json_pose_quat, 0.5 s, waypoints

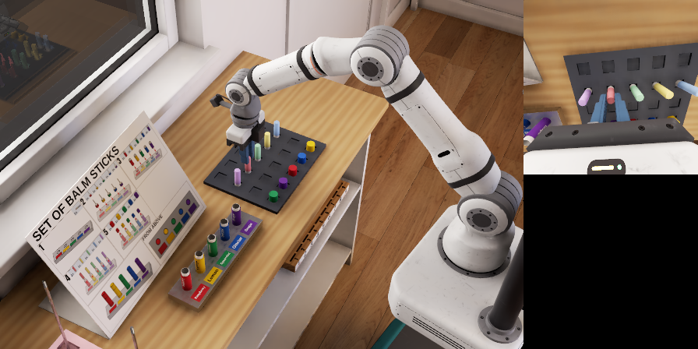R 647 106 864, -2 -1 -100, 16 -99 0, 14. Camera -202 1101 2148, 44 -54 -72, -78 -63 0
{"arm": {"position": [0.647, 0.106, 0.864], "rotation": [0.003, 0.997, 0.081, -0.010], "gripper": 0.014}}

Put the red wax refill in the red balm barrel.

{"arm": {"position": [0.634, 0.144, 0.935], "gripper": 0.009}}
